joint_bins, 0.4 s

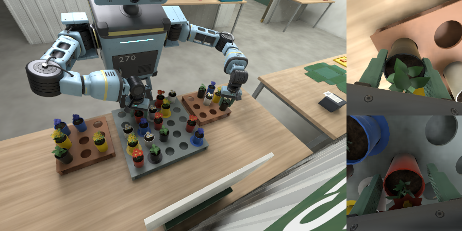R joints 116 27 -110 119 -96 72 -54, 378 -85 43, 0 1 -100, -56 -83 -1, 67. L joints 93 68 -80 95 83 -83 -8, 479 441 43, 0 0 -100, -56 -83 0, 50. Torso joints 446. Base. Camera 923 -218 708, -55 35 -76, 44 89 10

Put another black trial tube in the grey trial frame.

133 130 132 131 135 132 127 155 131 130 131 131 130 122 129 106 128 128 128 128
